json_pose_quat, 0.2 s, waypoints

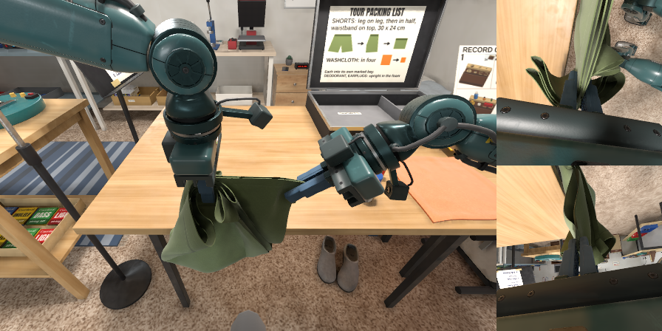R 376 -75 935, 6 75 -66, -100 1 -8, 5. L 374 66 938, 8 0 -100, -100 0 -8, 8. Base. Head 0 38. Camera 116 0 1195, 79 0 -62, 0 -100 0
{"right": {"position": [0.376, -0.075, 0.935], "rotation": [0.317, -0.653, 0.635, 0.262], "gripper": 0.005}, "left": {"position": [0.374, 0.066, 0.938], "rotation": [0.027, -0.707, 0.706, -0.029], "gripper": 0.008}, "base": [0.000, 0.000, 0.000], "head": [0.000, 0.663]}

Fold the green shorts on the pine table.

{"right": {"position": [0.376, -0.075, 0.931], "gripper": 0.006}, "left": {"position": [0.373, 0.066, 0.935], "rotation": [0.027, -0.708, 0.705, -0.030], "gripper": 0.004}, "head": [0.002, 0.662]}
